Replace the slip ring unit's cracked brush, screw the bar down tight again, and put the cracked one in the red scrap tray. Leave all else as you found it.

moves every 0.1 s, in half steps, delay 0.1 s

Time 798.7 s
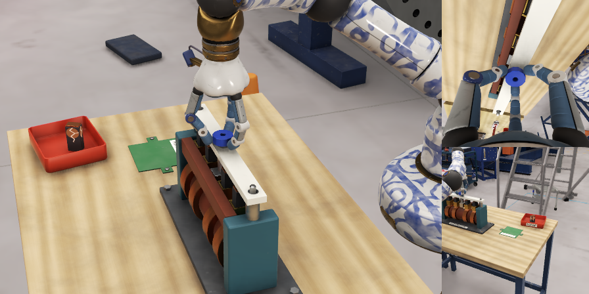C530 R500651527500600499599500514035t500476647i522513646m477513646e548611588

Rt500514493i481489490m520488490
R500500500500510500500m518490491
R500500500500550500500
R500498500500592500500m517490492
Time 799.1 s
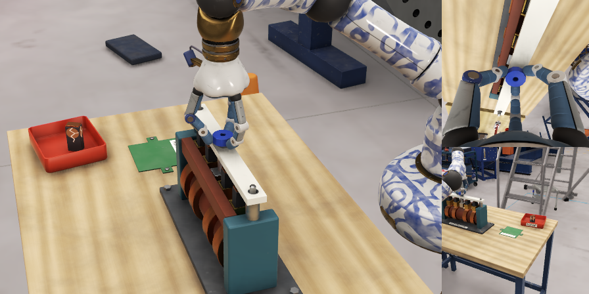C530 R500652526500600500600500507030t500477646i520512645m480512645e548611588

R500498500500612500500
R500500500500616500500m516489492
R500498500500616500500
R500498500500614500500
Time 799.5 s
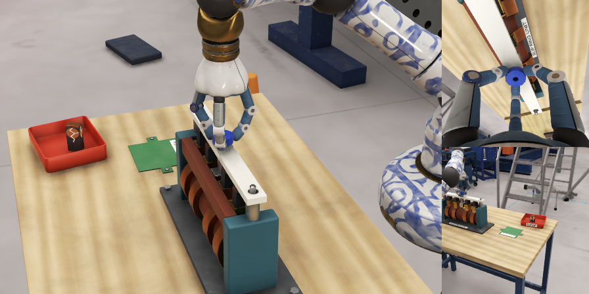C530 R500652526500600499575499434030t500477646i520511645m480512645e551607587

R499500502500614500500
R499498502500614500500
R500498500501614498500
R500500500501616498500e519474483
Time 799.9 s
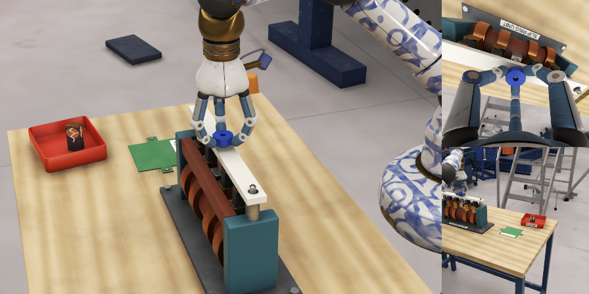C530 R500652526500600499501499400030t500477646i520511645m480512645e554602586

R499498502502616501500
R499498502502614501500
R499498502500614500500
R499498502500614500500
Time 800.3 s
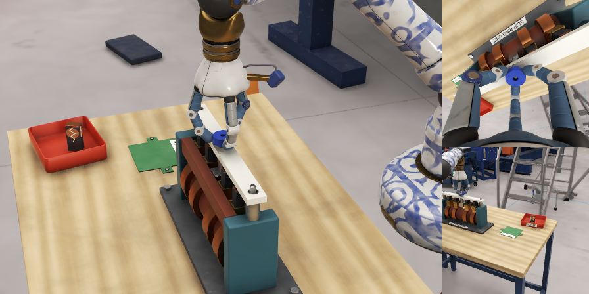C530 R500652526500600500426500432030t500477646i520511645m480511645e558598583

R499498502500614500500
R499498502500614500500e507494492
R499498502500614500500e500502500
R499498502500614500500e500502500
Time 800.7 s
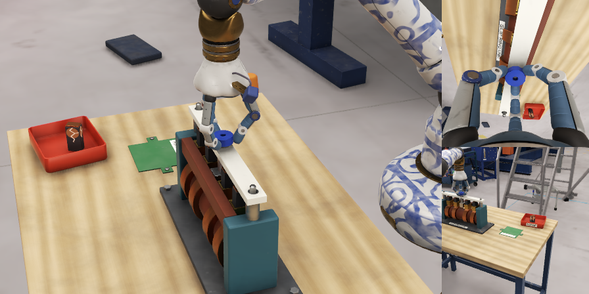C530 R500652526500600499400500509030t500477646i520511645m480511645e560595580

R499498502502616501500i483489491m515490492e500500500
R500498500502616501500e497500501
R499498502500614500500
R499498502500614500500e500500500
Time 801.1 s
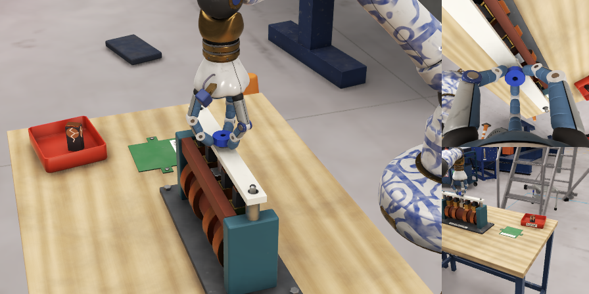C530 R500652526500600500440500580030t500476646i520510645m480511645e560595580

R500498500500614500500
R500498500500614500500t500510496i488494494m511493495e500500500
R500498500502616501500t500503499i497498499m504498499
R499498502500606500500t500499500i501500500m499500500
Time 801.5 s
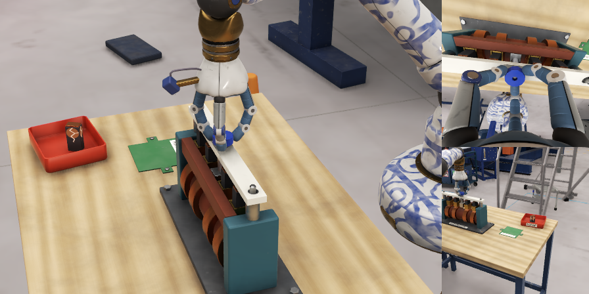C530 R500652526500600499519500598031t500476646i520510645m479511646e561595580

R500498500500564500500t500499500i502500500
Rt500498500i502501500m499500500
Rt500498500i502501500m499500500
Rt500497500i503502500m497501499
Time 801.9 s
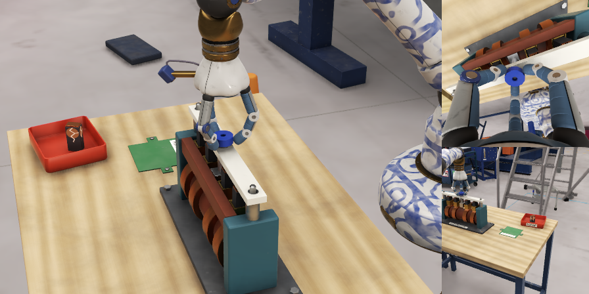C530 R500652526500600499555500583036t500473646i523511646m477512646e562594579

R500500500500500500500
hold
R500500500500490500500t500499500i502502500m498502500
R500500500500448500500t500498500i502502501m499502501
R500500500500408500500i501502501m499502501
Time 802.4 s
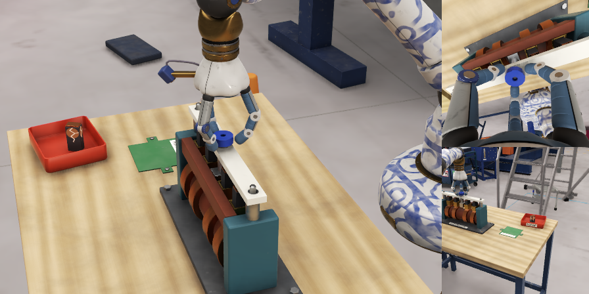C530 R500652526500600499549500587042t500471646i526513646m474514645e561594579

R500500500500390500500
R500500500500386500500i500501500
R502500501500384500500
R500500500498386499500
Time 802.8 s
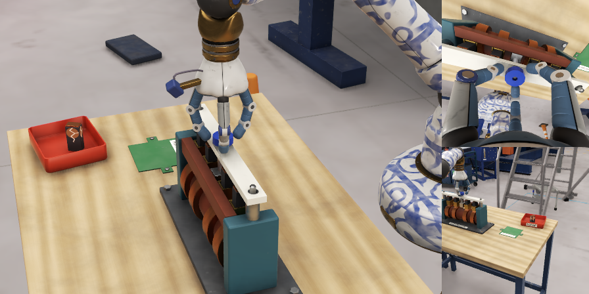C530 R500652526500600500482500598045t500469646i526515647m474515646e558597582

R500500500498386499500
R500500500500386500500
R500500500500384500500
R500500500500386500500
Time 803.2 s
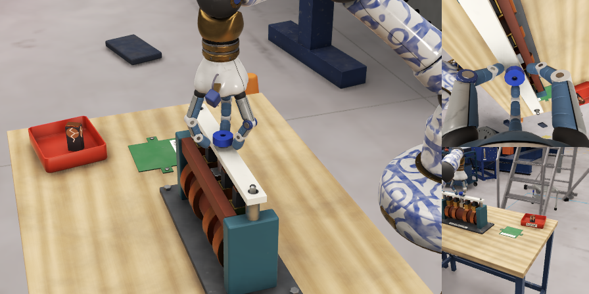C530 R500652526500600500415500553045t500469646i526515646m474515646e555601585

R500500500500386500500
R502500501500386500500
R501500498498386499500
R500500500500386500500
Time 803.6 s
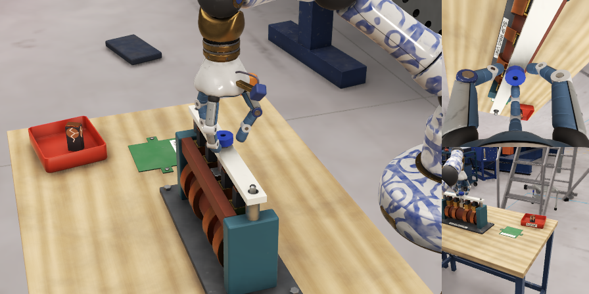C530 R500652527500600499407499463045t500469646i526515646m474515646e551607588

R500500500500384500500
R500500500500386500500
R501500498500386500500
R501500498500386500500e494510499
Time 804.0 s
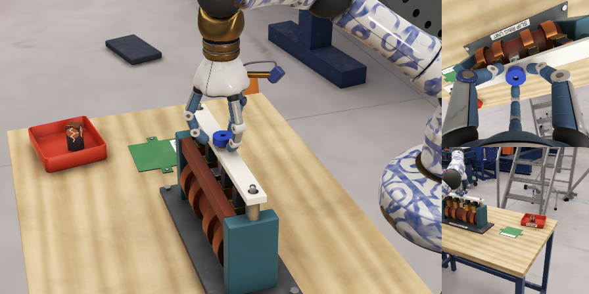C530 R500652526500600499456499410045t500469646i526515646m474515646e549610589

R500500500500384500500
R500500500500386500500e501498498
R500500500500386500500
R502498501500386500500e501498498
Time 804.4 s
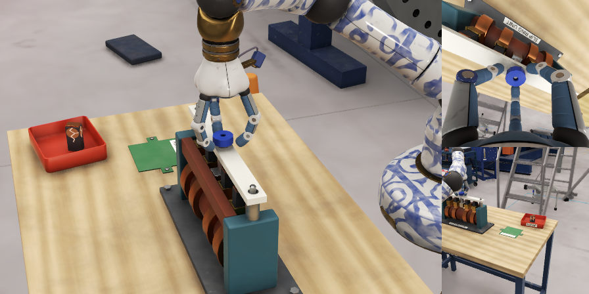C530 R500652526500600499537499407045t500469646i526515646m474515646e548612589

R500500500500384500500
R500500500500384500500t500502500i497499500m502499500e500500500
R500500500500386500500t500508500i492496500m507496500e505492499
R500498500499396502500t500501500i498499500m502499500
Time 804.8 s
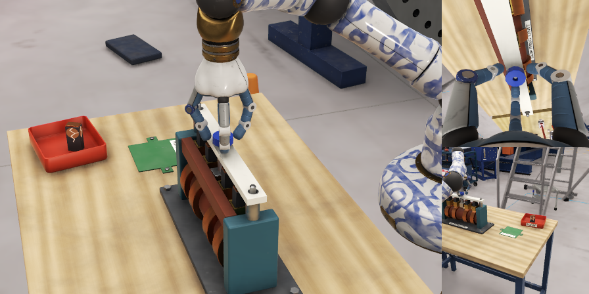C530 R500652526501600499594499466045t500469646i526515646m474515646e547612588

R500498500497436501500t500507498i491495497m509495497
Rt500503500i497498500m503498500
Ri501500501m499501501
Rt500501500i497497499m503498499
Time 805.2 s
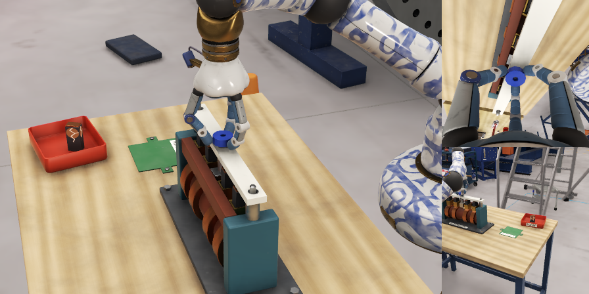C530 R500652526501600499599500514033t500476646i521513646m478512646e547612589

R500500500502510501500t500507497i488492494m512493495
R500500500502550501500t500513494i481488489m519489490
R500500500500592500500t500513494i480489490m520489490
R500500500500612500500i480490490
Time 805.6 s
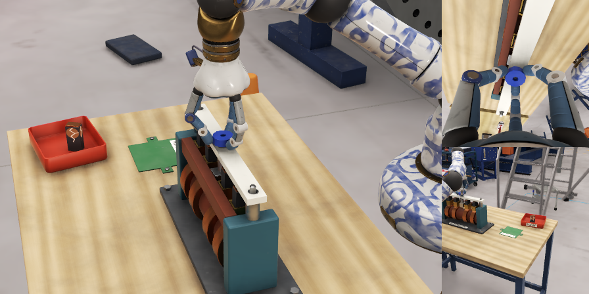C530 R500652526500600500600500499031t500477645i520511646m479512646e548611588

R500500500500614500500
R500500500501616498500
R499498502500616500500m518489491
R499498502500614500500e520472489
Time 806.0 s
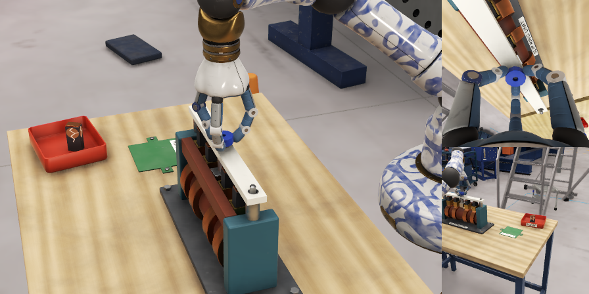C530 R500652526500600499567499426030t500477645i520511646m480512646e551607587

R499498502500614500500
R499500502500616500500
R499500502500614500500
R499498502500614500500i479491490
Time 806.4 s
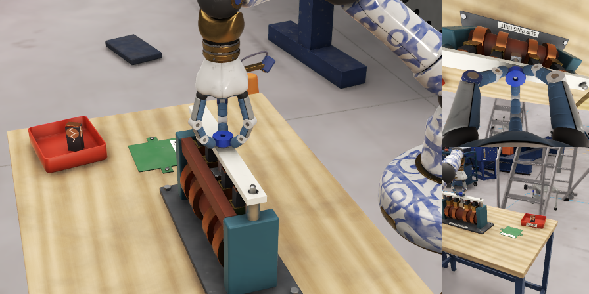C530 R500652526500600499490499400030t500477645i520511646m480512646e555601585

R499498502501614498500
R499500502500616500500
R499498502502616501500e518478480
R499498502502614501500
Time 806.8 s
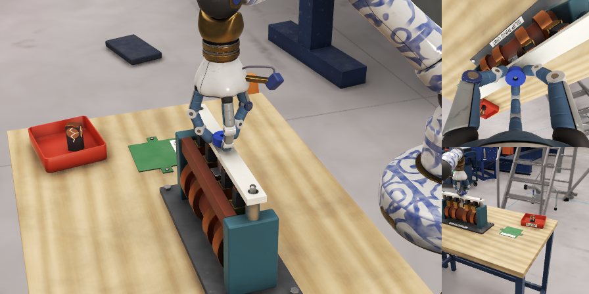C530 R500652526500600499420500440030t500477645i520511646m480512646e558598583

R499500502500614500500e507492492
R499498502500616500500e499500502
R499498502500614500500i479492490
R499500502500614500500e500500500
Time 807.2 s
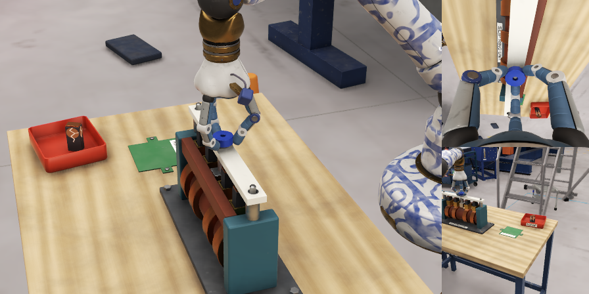C530 R500652526500600500402500520030t500477645i520511646m480512646e560595580

R501498503500614500500e499502502
R499498502500616500500e497502501
R500498500502614501500e497502501
R502498501500614500500
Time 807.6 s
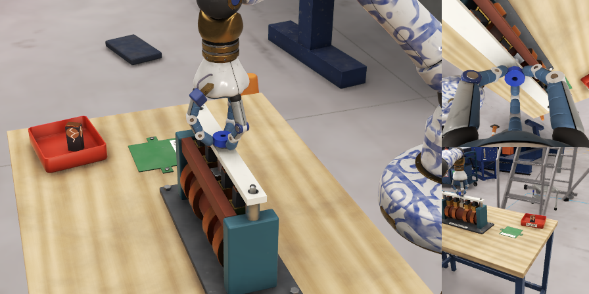C530 R500652526500600500449500586030t500476645i519511646m479511646e560595580

R501498503500616500500t500509497i487494494m513493494
R502498501500616500500t500503499i496498499m504498499
R500498500500604500500t500499500i501500500m500501500
R500498500500564500500t500499500i501501500m499501500
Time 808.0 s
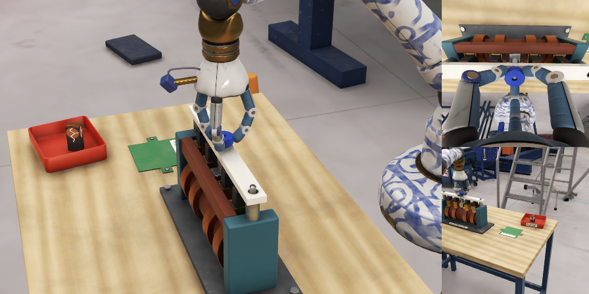C530 R500652526500600499530501595031t500476646i519511646m479511646e562594579

Rt500498500i501501500m499501500
Rt500498500i501501500m498501500
Rt500496500i503502500m497501500
R500500500t500498499m498501499
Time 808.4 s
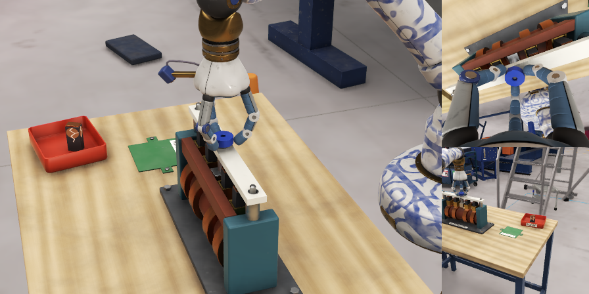C530 R500652526500600499555501583037t500473646i521513647m476513647e563593578

Rt500498500i504503500m498501500
R500500500500490500500i503502500m498501500
R500500500500452500500t500498501i503501500
R500500500500414500500m499501500
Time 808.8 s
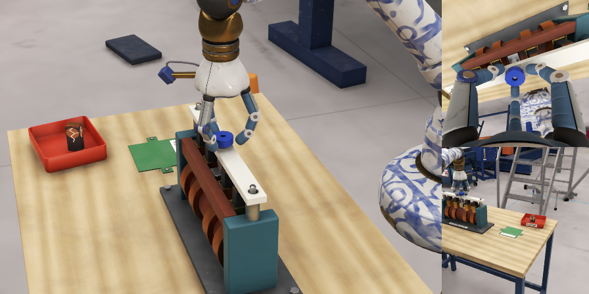C530 R500652526500600499549501587043t500470646i525515647m474514646e563593578

R500500500500396500500
R500500500500392500500
R500500500500392500500
R500500500500392500500
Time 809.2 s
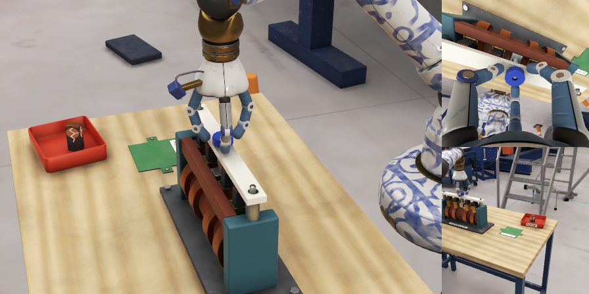C530 R500652526500600500477500597045t500469646i527515647m473515646e560596581

R502500501500392500500
R500500500500390500500
R499500502500392500500
R500500500498392499500
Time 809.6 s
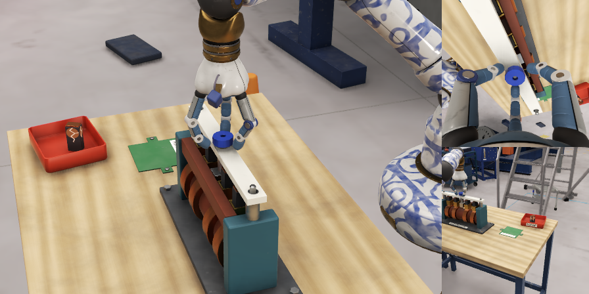C530 R500652526500600500410500543046t500469646i527515647m473515646e555601585

R500500500498392499500
R500500500500392500500
R500500500500392500500
R500500500500392500500
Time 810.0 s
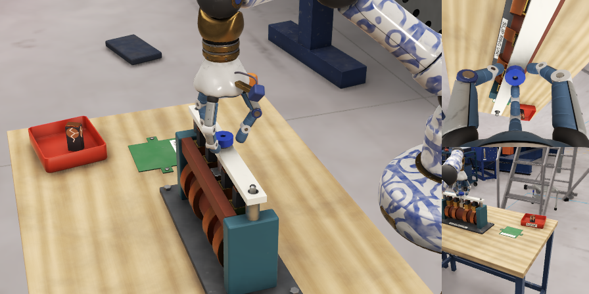C530 R500652526500600499403500476046t500469646i527515647m473515646e553604587

R500502500500392500500
R501502498500390500500
R501500498500392500500
R500500500500392500500
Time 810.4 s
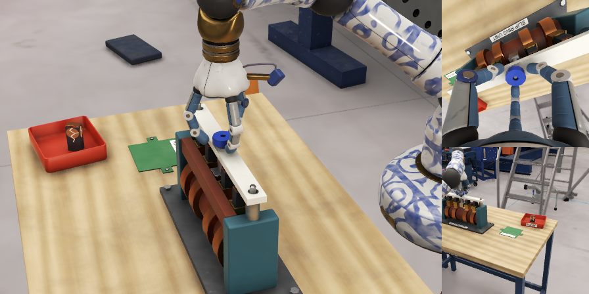C530 R500652526500600499449499414046t500469646i527515647m473515646e550608588

R500500500500392500500
R500500500500390500500e496508500
R500500500500392500500
R503498499500392500500e498502499
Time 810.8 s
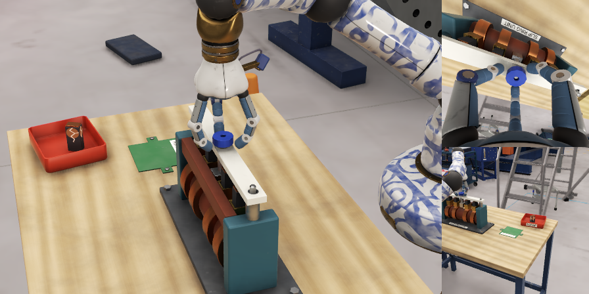C530 R499652526500600499526499403046t500469646i527515647m473515646e548612589

R500500500500392500500e503496499
R500498500500392500500t500503500i497499500m502499500
R500498500500392500500t500508500i492496500m507496500e503498499
R500500500500402500500t500502499i497499499m503499499
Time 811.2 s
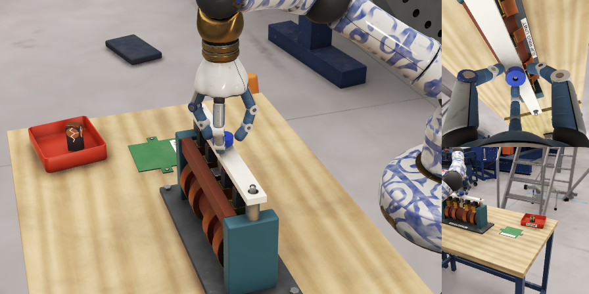C530 R500652526501600500587499450043t500471646i526515647m474515646e547612588

R502500501499440502500t500507498i490494497m510495497
R500500500498478499500t500504500i500499500m503499500
R499500502500496500500t500500501i502501501m498501501
R500500500t500503499i494496498m506497498
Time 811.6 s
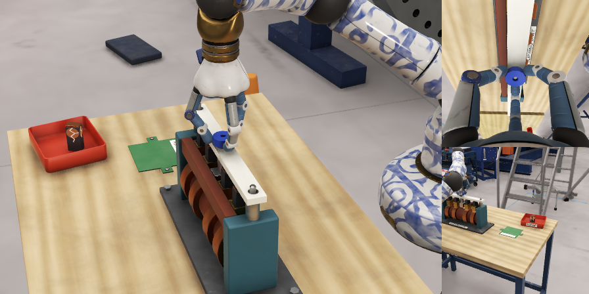C530 R500652526501600499599499485034t500476646i521513646m478513646e547612588

Rt500509496i485491493m515492493
R500500500500512500500t500507497i488493495m512493495
R500500500500550500500t500507497i489494495m512493495
R500498500500590500500t500508496i487494494m513492494
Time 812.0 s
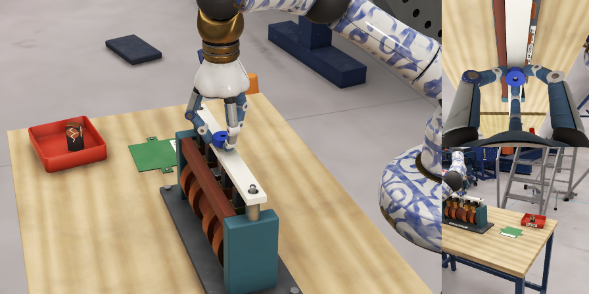C530 R500652526500600500596500470031t500477646i520511646m479512646e548611588

R499498502500610500500t500509496i486493493m514492493
R499498502500614500500t500511495i484492492m516491492
R500498500500614500500t500512495i482491491m518489491
R500498500500614500500
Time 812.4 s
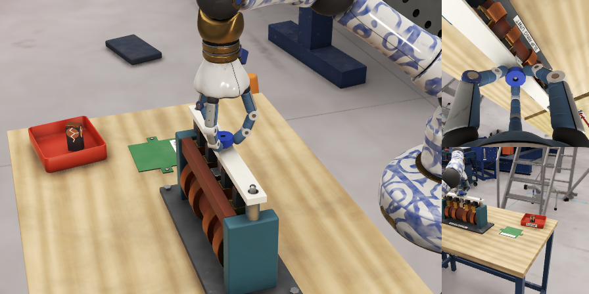C530 R500652526500600499544499410030t500477645i520511646m480512646e551607588

R499498502500614500500
R499498502500614500500i481491491
R499498502502614501500
R499498502501614498500
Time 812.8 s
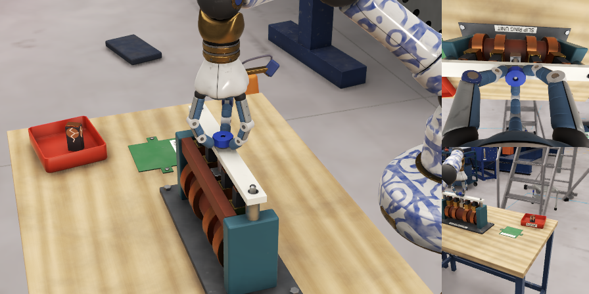C530 R500652526500600499474499404030t500477645i520511646m480512645e554603586

R499498502500614500500
R499498502500610500500i480493491
R500498500500598500500
R500498500500584500500
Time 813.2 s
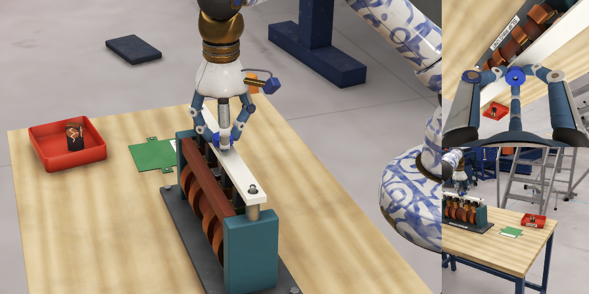C530 R500652526500600499412500453030t500477645i521510646m481512645e557599584

R499498502500570500500
R500498500500562500500i479495491m515488491
R500498500500560500500e512486486
R500498500502560501500t500513494i477497490m514486491
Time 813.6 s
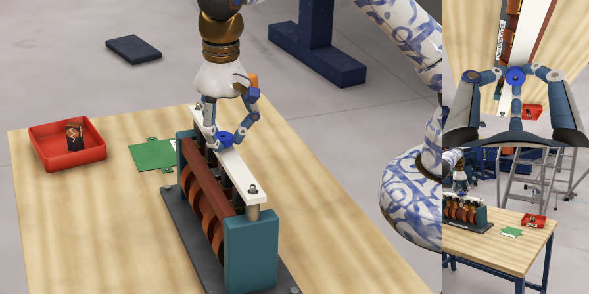C530 R500653526500600499400500501030t500477645i522509646m482513645e559597582

R500498500502560501500e503496495
R498498499500556500500i476499490m512485491
R498498499500544500500
R499498502500530500500i477501491m511482491
